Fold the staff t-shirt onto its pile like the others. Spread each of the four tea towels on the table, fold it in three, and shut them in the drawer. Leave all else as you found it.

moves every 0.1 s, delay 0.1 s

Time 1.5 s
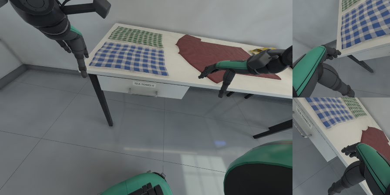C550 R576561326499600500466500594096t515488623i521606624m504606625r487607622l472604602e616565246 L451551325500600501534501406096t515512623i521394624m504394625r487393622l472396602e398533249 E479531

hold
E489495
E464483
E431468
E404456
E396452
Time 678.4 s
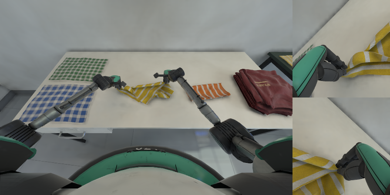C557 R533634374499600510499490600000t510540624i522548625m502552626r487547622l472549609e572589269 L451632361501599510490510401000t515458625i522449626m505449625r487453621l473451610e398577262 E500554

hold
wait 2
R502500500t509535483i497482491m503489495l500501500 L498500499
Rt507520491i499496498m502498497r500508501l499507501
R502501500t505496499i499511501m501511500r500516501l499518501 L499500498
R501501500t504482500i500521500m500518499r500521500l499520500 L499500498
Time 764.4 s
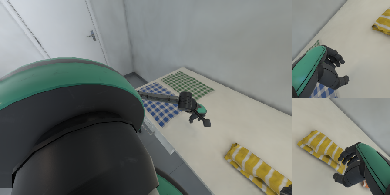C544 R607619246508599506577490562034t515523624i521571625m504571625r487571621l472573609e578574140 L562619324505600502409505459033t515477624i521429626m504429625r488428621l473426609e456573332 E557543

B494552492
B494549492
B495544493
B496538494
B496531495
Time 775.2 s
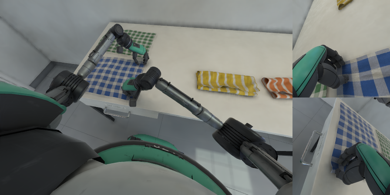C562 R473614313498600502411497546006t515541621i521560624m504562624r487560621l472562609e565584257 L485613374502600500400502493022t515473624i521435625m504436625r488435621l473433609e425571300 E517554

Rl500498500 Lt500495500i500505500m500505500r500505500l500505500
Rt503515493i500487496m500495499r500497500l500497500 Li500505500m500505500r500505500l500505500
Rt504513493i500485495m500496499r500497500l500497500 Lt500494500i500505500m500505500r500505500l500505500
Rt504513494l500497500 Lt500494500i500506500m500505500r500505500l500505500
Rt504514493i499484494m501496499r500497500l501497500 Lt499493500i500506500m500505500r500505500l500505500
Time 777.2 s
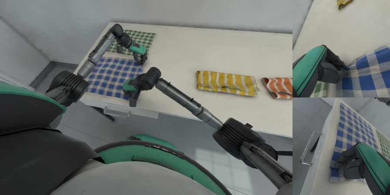C562 R473614313498600502411497546000t516557616i524546622m504552623r487551621l472553609e565584257 L485613374502600500400502493000t517463625i521449626m503450625r487453622l472451610e425571300 E517554

R505499499t499485509i497504504m500499503r500496500l500496500 L504502499
R508496499m500498502 L508499498
R512494499t501489507i498499501m500496501 L512495497
R514491498t501492505i499496499m500495500 L514491496
R511492498 L511491497
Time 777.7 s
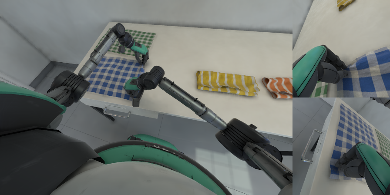C562 R478611312498600501411498546000t514554621i522552626m503551627r487547621l472549609e569583256 L489611372502600500400502493000t517463625i521449626m503449625r487453622l472451610e426571300 E517554

Rt502495502i498494498m501496498 L506495498
R501499500t503506496i497487495m502492496
R500500500t501489503i498499499m501500498r500504500l500504500
Rt500488503i500499500m501501499
Rt500489503m500501499
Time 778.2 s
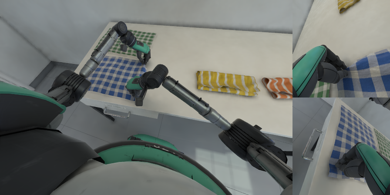C562 R479610312498600501411498546000t514553621i522551626m503550626r487550621l472551609e570583256 L491610372502600500400502493000t517463625i521449626m503449625r487453622l472451610e427571300 E517554

Rt500491502i501500500
Rt499492502i501500500
Rt499493501i501500500m500499500
Rt498492501m500501500r500501500l500501500
R500500501t498484502i502507501m500507501r500507501l499507501
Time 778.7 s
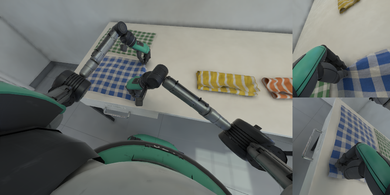C562 R479610312498600501411498546000t514552619i524550625m503549625r487551621l472553609e570583256 L491610372502600500400502493000t517463625i521449626m503449625r487453622l472451610e427571300 E517554

R499499501t497474504i502518504m499513502r500514501l499513501
R499499501t497468503i502521503m499519502r500517500l499517500
R499499501t499478502i500517502m500512500r501511499l501514500
R500499502i499508499m501511499r500509499
R499499502t501497501i499508499r500505500l501505500
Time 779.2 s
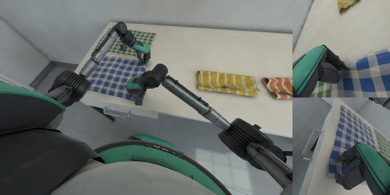C562 R479610312498600501411498546033t512521622i525570629m503568626r488569621l472572610e569583256 L491610372502600500400502493000t517463625i521449626m503449625r487453622l472451610e427571300 E517554

Rt501500501i498506498
R499500501t502501501i498503499
Ri498499498
R500499502t501501501
R500499502i499498499
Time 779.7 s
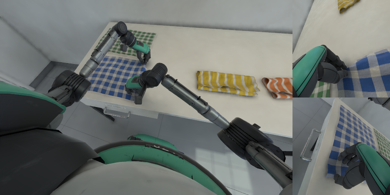C562 R479610313498600501411498546037t514521623i522573626m503572626r488572622l472575610e569583257 L491610372502600500400502493000t517463625i521449626m503449625r487453622l472451610e427571300 E517554

R499499502
R499499501500500499500t501501501i499499500
Ri499499499
R500500500
hold
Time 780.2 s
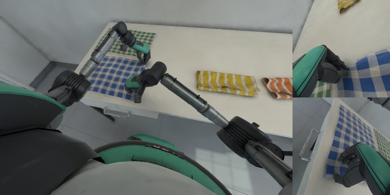C562 R478610314499600501411499546035t515522625i521571625m503572626r488572622l472575610e568582258 L491610372502600500400502493000t517463625i521449626m503449625r487453622l472451610e427571300 E517554

R500500500
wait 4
R500500499
hold
hold
hold
R500501500
R500502500
R500505500
R500506500
R500507500
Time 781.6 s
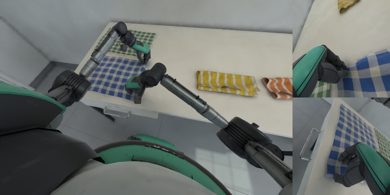C562 R478612314499600501411499546035t515522625i521571625m503572626r488572622l472575610e568583257 L491610372502600500400502493000t517463625i521449626m503449625r487453622l472451610e427571300 E517554

R500507500
R500506500
R500504500
Rm501500500
R500504500
hold
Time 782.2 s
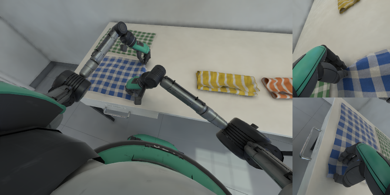C562 R478613314499600501411499546035t515522624i521571625m504572626r488572622l472575610e568583257 L491610372502600500400502493000t517463625i521449626m503449625r487453622l472451610e427571301 E517554

hold
hold
R501503499m500500499
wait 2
R500503500
Rt501499500m500500501
Rt501503500i500498500m500499501r500497500l500498500
Rt500505500i500496500m500496500r500495500l500496500
Ri500496500m500495500r500495500
Rt500505500i500496500m500495500r500495500l500495500
Rt500505500i500496500m500495500r500495500l500495500
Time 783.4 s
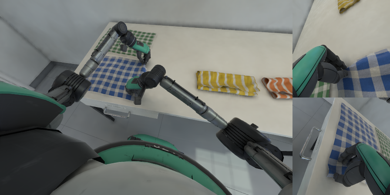C562 R478613314499600501411499546029t515524625i521568625m504568625r488567622l472571610e568583257 L491610372502600500400502493000t517463625i521449626m503449625r487453622l472451610e427571301 E517554

Rt500506500i500496500m500495500r500495500l501494500
Rt501506500i500495500m500495500r500495500l501494500
Rt501507500i500495500m500495500r500495500l500494500
Rt501507499i500495500m500495500r500495500l500494500
Rt501507499i500495500m500495500r500495500l500494500
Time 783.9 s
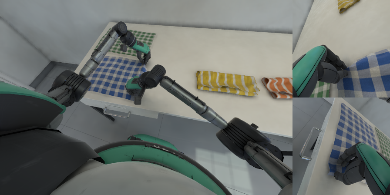C562 R478613314499600501411499546017t515529625i521561625m504560625r488560622l472562610e568583257 L491610372502600500400502493000t517463625i521449626m503449625r487453622l472451610e427571301 E517554

Rt500507499i500495500m500495500r500495500l500494499
Ri500494500m500495500r500495500l500494499
Rt500505500i500494500m500495500r500495500l500494500
Rt501505500i500493499m500495500r500495500l500495500
R501503499499500500500t501505500i500492499m500495500r500495500l500496500
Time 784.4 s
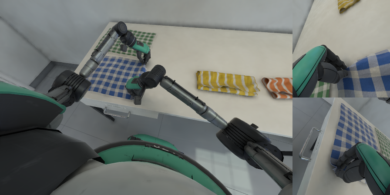C562 R478613314499600501411498546004t514535624i521556626m504553626r487553622l472553609e568583257 L491610372502600500400502493000t517463625i521449626m503449625r487453622l472451610e427571300 E517554

Rt501506500i500493498m500495500r500496500
R501503499t501507500i500494499
Rt501508498m500498499
Rt503522491i498487495m500494497
Rt505534483i497481491m501491495
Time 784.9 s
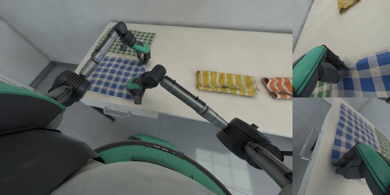C562 R478613314498600501411498546000t514539626i522551626m504548626r487547622l472549609e568583257 L491610372502600500400502493000t517463625i521449626m503449625r487453622l472451610e427571301 E517554

Rt506538480i498479490m501490495
hold
hold
hold
hold
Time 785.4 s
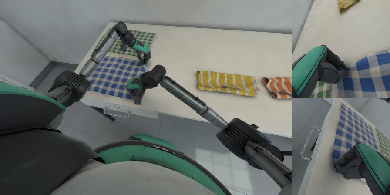C562 R478613314499600501411498546000t514541625i521551626m504543624r487547622l472549609e568583257 L491610372502600500400502493000t517463625i521449626m503449625r487453622l472451610e427571301 E517554

R503501499 L503499499
R508499498 L508499498
R516495497 L515498496
R523490495 L522496494
R529489493 L529495492
R533491492 L533496492
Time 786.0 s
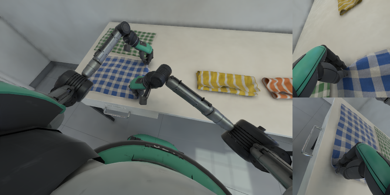C562 R485611312499600501411498546000t514542624i521551626m504543624r487547622l472549609e576583254 L498609370502600500400502493000t517463625i521449626m503449625r487453622l472451610e431572301 E517554

R535493493 L534497492500500499500
R535495493 L534497492500499498500
R535497493 L535497491
R535497492 L535497492501499498500
R536497492499500499500 L535497492501499498500
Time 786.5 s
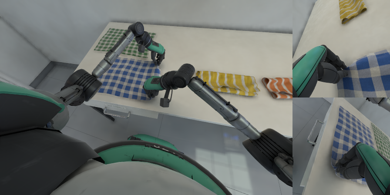C562 R503608309498600501411498546000t514542624i521551626m504543624r487547622l472549609e589580245 L515607366504600500400504492000t517463625i521449626m503449625r487453622l472451610e440573302 E517554

R536498492 L535498492500499498500
R536498493 L536498492500499498500
R536498492 L536498492
R537498492 L536498491501499499500
R537499492 L536498491500499498500
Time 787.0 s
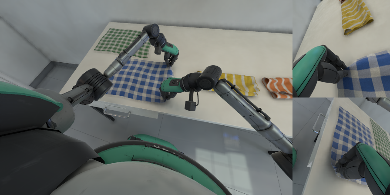C562 R522607305499600501411499546000t514542624i521551626m504543624r487547622l472549609e602575234 L534606362506600500401506491000t517463625i521449626m503449625r487453622l472451610e451572302 E517554

R537499492 L536499491500499498500
R537499493 L536498493500499498500
R534499493499500499500 L533499493501499499500
R529500494 L529499493501499499500
R521500496 L521499495
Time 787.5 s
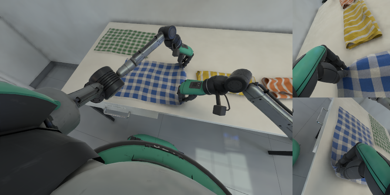C562 R540606301500600500411500546000t514542624i521551626m504543624r487547622l472549609e611567224 L551606358509600501401509489000t517463625i521449626m503449625r487453622l472451610e463570302 E517554

R513500497 L513499497500499499500
R506499498 L505500499
L501500500500500499500
R500500500 L500500500
hold
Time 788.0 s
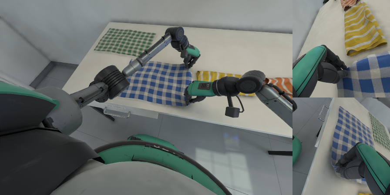C562 R545606300500600500411500546000t514542624i521551626m504543624r487547622l472549609e613566221 L556606357510599501401510488000t517463625i521449626m503449625r487453622l472451610e465569302 E517554

hold
R499497501500499500500 L499497500
R498494501 L498494500500501500500
R495488503499499499500 L494488500500503500500
R491483505499498498500 L491483500500505500500
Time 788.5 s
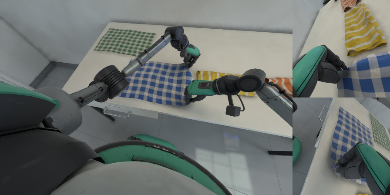C562 R545605301500600500411500545000t514542624i521551626m504543624r487547622l472549609e612566222 L556605357510599501401510489000t517463625i521449626m503449625r487453622l472451610e465569302 E517554

R486479506499497496500 L487479501500506500500
R482479506498497496500 L483478503500506499500
R477480507498498495500 L477480504500505497500
R473482507497499494500 L473483505500502494500
R470486507497500492500 L470488506500501492500e469507501
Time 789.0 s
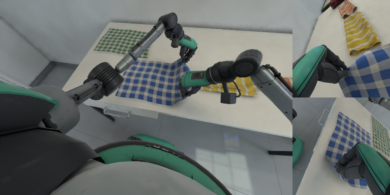C562 R535594304508600496409509541000t514542624i521551626m504543624r487547622l472549609e606567238 L546594359514599501401514498000t517463625i521449626m503449625r487453622l472451610e457569304 E517554

R469492507496500492500 L468492506499500491500
R468498507496500491500 L467498506499500490500
R468501507496500490500 L467501506500500489500
R468504507496500489500 L468505507500500489500
R468507507496500490500 L468507506500500489500
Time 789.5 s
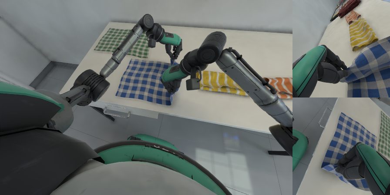C562 R519593307525596489412527539000t514542624i521551626m504543624r487547622l472549609e592567258 L530592362532595501405532498000t517462625i521448626m503449625r487453622l472451610e442574300 E517554

R470512507496500490500 L470513506500500489500
R473517506496500491500 L472518505500500489500
R476521505496500492500 L476523505500500490500
R480525505497500492500 L480525504500500492500
R484524504 L484524503500500495500
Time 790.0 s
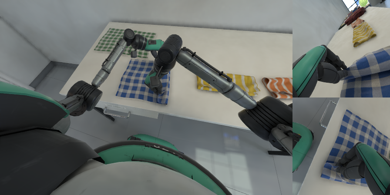C562 R506602310540590481418544537000t514543624i521551626m504543624r487547622l472549609e577567269 L518601364548587501413549498000t517462625i521448626m503449626r487453622l472451610e435581293 E517554

R488522502501500500500 L488522503
R492516500502500503500 L492516502500500501500
R495510499502500504500 L496510502500501503500
R498505499502500504500 L498504501
hold
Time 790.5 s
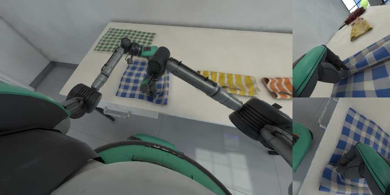C562 R502609310538591483417542537000t514543624i521551626m504543624r487547622l472549609e574570268 L514609366548588501412548499000t517462625i521448626m503449626r487453622l472451610e435581293 E517554

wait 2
L500500500
Rt505527486i498483492m501498497r500503500l500502501 Lt502469485i498517492m501507495r500497500l499497500
Rt502507496i500500499m500508501r500507500l499510501 Lt500487494i500500499m501497498r499489501l498489501
Rt501487501i499512500m500518502r499517500l500516501 Lt498505499i499489500m501489500r500485501l499485500
Rt501481501i499516499m499521502r500514500l501517499 Lt498511500i498486500m501488500r500483501l500483500
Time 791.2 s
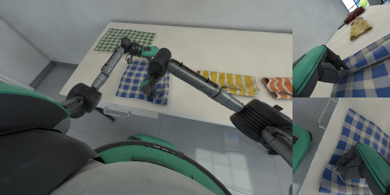C562 R502610310537591484417541538000t514544623i522552626m504547624r487550622l472552610e575570267 L513609366548588501412548499000t517461624i524448626m503447625r487450622l471448610e435581293 E517554

Rt502480502i499515499m500515501r501508499 Lt498514501i498487499m501489500r501490499l501490499
Rt500491500i500508500r501507500l501506499 Lt499508501i499494499m500495500l501495499
Ri500502500m501502499r500505500 Li500499500
Rt500501499i500499500
Rt500501500
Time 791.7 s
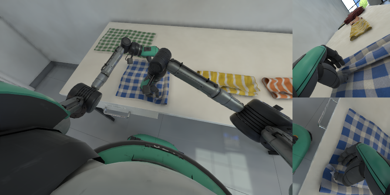C562 R502610310537591484417541538027t515526624i521568625m504567625r488568621l473570609e575570267 L514609366548588501412548499023t514472624i521434626m504434625r488434621l472432609e435581293 E517554

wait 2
R497500500500500501500t500496500i500504500m500504500r500504500l500504500 L497499500500499502500t501503500i500496500m500496500r500496500l500496500
R494499501501500502500 L494499501500499504500t501504500i500495500r500495500l500495500
R488499502502500505500i500503500 L488499503500500508500m500496500
R482499503503500507500 L483499505500501512500t500502500
R477500503504500510500 L478497506500500515500
